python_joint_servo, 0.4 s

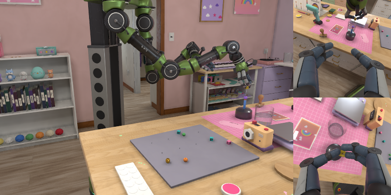R joints -19 41 75 -2 -82 121, 755 -80 169, 32 -50 -80, -46 -83 33, 4, tips 0 -12 130, 12 6 129, -12 12 131. L joints 13 2 130 71 -102 60, 538 137 226, 75 -43 -50, -50 -87 0, 44, tips 0 31 145, 12 -30 146, -12 -30 146. Torso joints 551. Base. Camera 635 -1369 467, -31 91 -28, 95 32 -2
right.servo_j([-0.328, 0.722, 1.305, -0.035, -1.431, 2.116])
right.gripper.move(0.004)
right.move_thumb(0.000, -0.012, 0.130)
right.move_index(0.012, 0.006, 0.129)
right.move_middle(-0.012, 0.012, 0.131)
left.servo_j([0.225, 0.032, 2.265, 1.239, -1.787, 1.053])
left.gripper.move(0.044)
left.move_thumb(0.000, 0.031, 0.145)
left.move_index(0.012, -0.030, 0.146)
left.move_middle(-0.012, -0.030, 0.146)
torso.move(0.551)
base.move(0.000, 0.000, 0.000)

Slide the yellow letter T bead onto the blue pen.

right.servo_j([-0.327, 0.709, 1.291, -0.034, -1.404, 2.116])
right.gripper.move(0.000)
right.move_thumb(0.000, -0.009, 0.128)
right.move_middle(-0.012, 0.007, 0.128)
left.move_index(0.012, -0.031, 0.146)
